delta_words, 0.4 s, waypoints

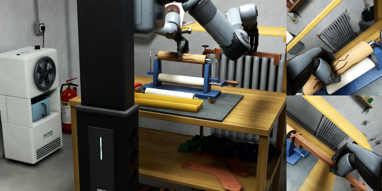R 488 405 2058, -1 100 1, 43 0 90, 9, tips 17 34 123, 25 59 124, 6 59 124, -14 59 121. L 199 468 2243, 0 100 1, -42 1 -91, 40, tips 17 -19 124, 26 -75 125, 6 -76 125, -15 -76 121. Base. Camera 673, 0 29 96, 100 0 0

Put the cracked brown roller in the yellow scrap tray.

R left 1 near 1 tipaway 0 close 9t502526489i499485494m500489494r500498499 L left 19 up 17 near 42 ccw 1 close 15t504462487i498523494m500512497r501506499 B500500500
